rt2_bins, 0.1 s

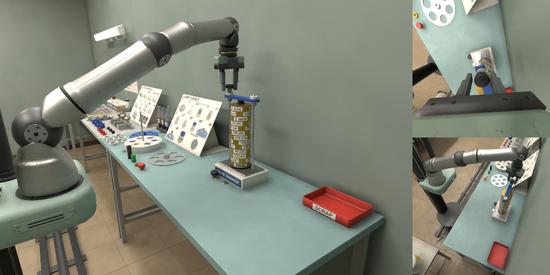R 714 73 370, 0 0 -100, 98 -21 0, 41. Base. Camera 44 -810 500, 51 81 -29, 84 -54 -3

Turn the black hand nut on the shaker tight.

0 127 128 129 128 128 170 159 128 128 128
